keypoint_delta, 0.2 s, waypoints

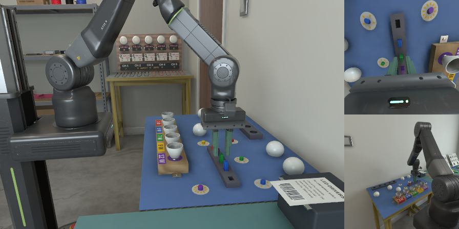R 131 302 643, 0 100 0, -100 0 -7, 22. Base. Camera 1148, -1 29 96, 100 2 0

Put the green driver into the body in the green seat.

R500502500486500499514500501 B500500500
